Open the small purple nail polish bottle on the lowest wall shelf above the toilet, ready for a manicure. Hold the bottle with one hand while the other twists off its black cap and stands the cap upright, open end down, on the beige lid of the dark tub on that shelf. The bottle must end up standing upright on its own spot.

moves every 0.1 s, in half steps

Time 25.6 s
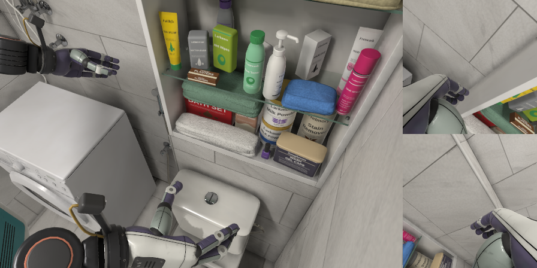C552 R495604292550537578577521440093t515490622i521603619m504605623r487605619l472601598e454608193 L437605392591540492511457411093t515510622i521397619m504395623r487394619l472398598e330592415

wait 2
Ri501500500r500493502l500498501
Ri502500500m501500500r500464501l501481507
Rm502500500r501441485l504457503
Ri502500500m502500500r503438465l509439482
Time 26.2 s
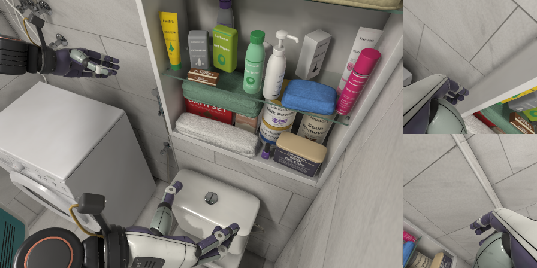C552 R495604292550537578577521440093t515490622i523603619m505605623r487573621l472583605e454608193 L437605392591540492511457411093t515510622i521397619m504395623r487394619l472398598e330592415

Rr505459461l509450468
Rr503483471
Rl503492483
hold
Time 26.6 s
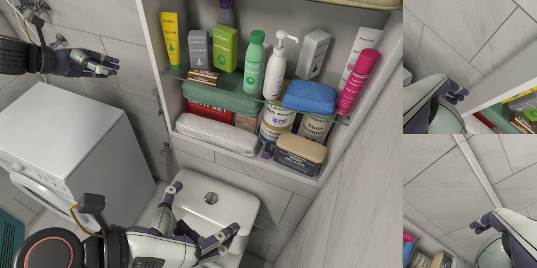C552 R495604292550537578577521440093t515490622i524603619m506605623r491532581l481533574e454608193 L437605392591540492511457411093t515510622i521397619m504395623r487394619l472398598e330592415

Rr500499497
Rl501500498 Li501500500r500508502l500502501
Li502500500m501500500r500536501l501519507
Rl501500499 Lm502500500r501558485l504543503
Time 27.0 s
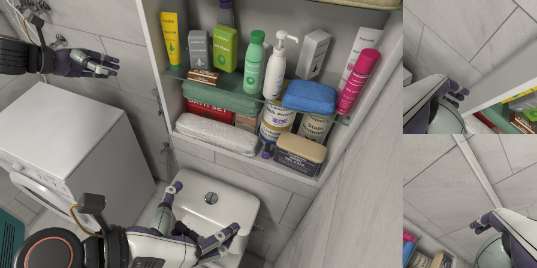C552 R495604292550537578577521440093t515490622i524603619m506605623r491531579l481533571e454608193 L437605392591540492511457411093t515510622i523397619m504395623r487415622l472408603e330592415

Li502500500r503562465l509561482
Lr504541461l509550468
Lr503518471l507528470
Lr501503489l503508483
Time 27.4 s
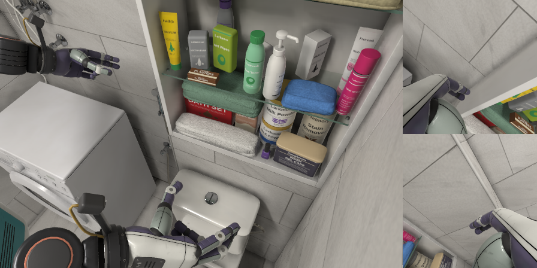C552 R495604292550537578577521440093t515490622i524603619m506605623r491531579l482533571e454608193 L437605392591540492511457411093t515510622i524397619m506395623r491468582l481467575e330592415

Lr500501495l502502494
R505506507t500504500i500497501m500496500 L506502497502504500500t500496500i500503501m500504500r500501496l501501497
R513518520498498498500t500507500i500494502m500493500 L515506494504512499500t500493500i500506502m500507500
R523534535494496499500t500510500i500491503m500490500 L527514488508520501500t500490500i500509503m500510500
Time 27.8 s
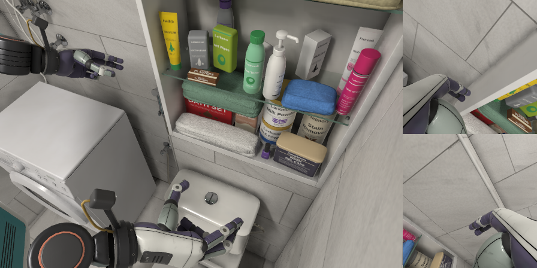C552 R497607295550538578578520441090t515495622i524599620m506600623r491531579l482533571e456609195 L440607391591540487505459409090t515505622i524401620m506400623r491469579l482468571e331593415

R531546548492496499500t500511500i500492502m500489500 L534520481512528502500t500489500i500508502m500511500r500500499
R536552555494494499500t500511500i500491502m500489500 L535522479514532500500t500489500i500509502m500511500
R541558559494494499500t500512500i500491501m500488500 L539524480514534500500t500488500i500509501m500511500
R541560561492494497500t500510500i500490501m500488500 L537528478514534500500t500490500i500510501m500511500
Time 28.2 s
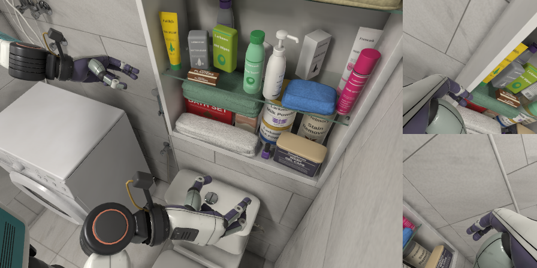C552 R506620307547542578580516443064t515508622i524588623m506586623r491531579l482533571e462613204 L449612385585543470483469407064t515492622i524412623m506413623r491468579l482468571e334595417

R537558557492494497500t500508500i500489500m500488500 L533530475514532500500t500492500i500511500m500512500
R533558556492494497500t500506500i500489500m500489500 L526530472514532500500t500494500i500511500m500512500
R530560554492494497500t500505500i500489500m500495500 L524532470514534502500t500495500i500511500m501511500
R534564552492496499500t500505500i500495500m500495500e517520546 L528536470514534502500t500495500i500505500m501505500
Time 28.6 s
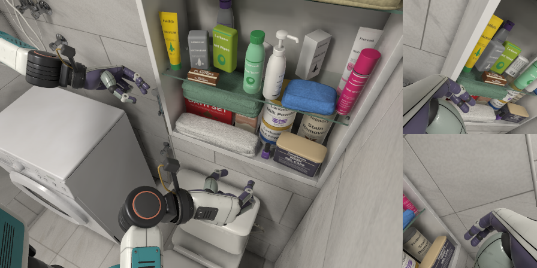C552 R513633320544547577583511446044t515516622i524575623m506575623r491531579l482533571e467619215 L454620379575548455461478411042t515484622i524425623m506427623r491468579l482468571e337595418

R536562551494496499500t500506500i500495500m500496500e515518546 L524538468512534500500t500494500i500505500m500504500
R532560554493494497500t500507500 L515540467512534500500t500493500i500504500
R532560554492494497500t500504499i499494500m500496499r500500498l501500499 L511540468514534500500t500501499i500502500m500503499
R534562554492494499500t500499500i500499500m500499500r500500499l501500500 L509542468514534500500t501489497i499509499m500508498r500501497l501500498
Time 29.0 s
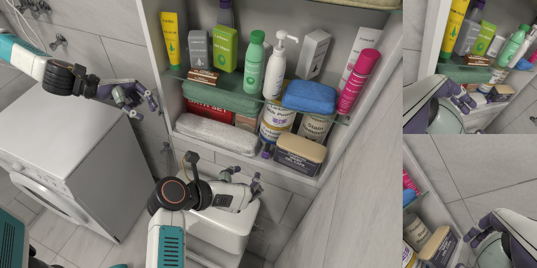C552 R521647331541551576586506449032t515523622i524570623m506570623r491531578l482533570e470624226 L457629371562554443439487422034t515479622i524429623m506430623r491468578l482468571e340595418

R536560555492494499500t500501500 L505544467514534502500t500498500i500501500m501500500r500500499l501499500
R535560556492494497500t500502500l500500501 L499544468514532502500t500496500i500502500m500501500
R535556556492496497500 L495544468514532500500t501488497i499505499m500504499r500501497l501500499
R534556554494496499500 L493546469512534500500t499500500i500498500m500498500r500500501l500500501
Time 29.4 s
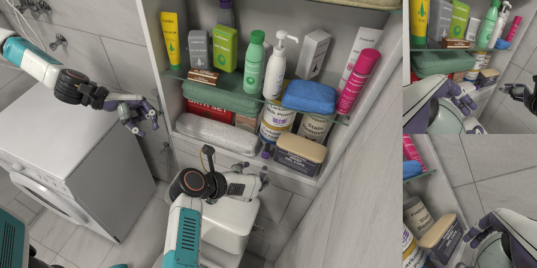C552 R529661344539555574588502452032t515524622i524571623m506571623r491531578l481532570e471630239 L457639364546561435421494439020t516469620i523434622m506435622r491469577l482468569e344594419

R534552554496496499500 L491546469512534502500t499502501m500497501r500500501
R532552552496498499500 L489546469514534502500r500500501
R530546550498498498500 L485548468514532500500
R523536543498498500500 L484542474512528500500
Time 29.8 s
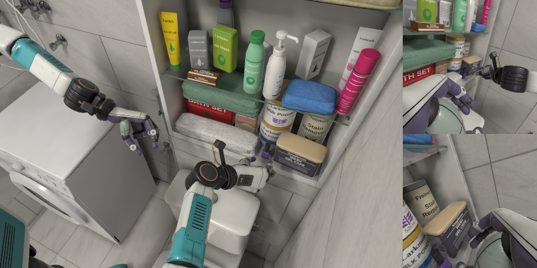C552 R536672355538557573589500454032t515524622i524571623m506571623r491531578l481532570e470635253 L454650357528568433408499460029t515474622i524430623m507430623r491469578l482468570e350591418

R517524532 L487530482510522501500
R511512519 L492516489506514501500
L497506494
R500500500
